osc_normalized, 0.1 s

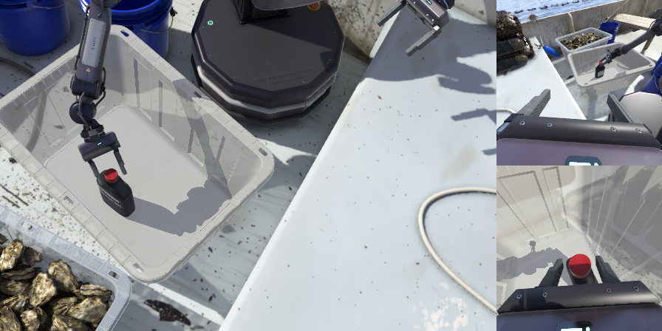R 389 -609 224, 77 19 -61, 24 -97 0, 62. L 409 151 704, 26 -82 -51, -96 -21 -16, 110. Camera 1191 -571 1857, -40 20 -89, 28 96 9

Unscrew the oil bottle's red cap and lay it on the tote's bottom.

[0.002, -0.004, 0.005, 0.004, 0.009, -0.178, -0.14, 0.000, 0.000, 0.000, 0.000, 0.000, 0.000, -1.00]
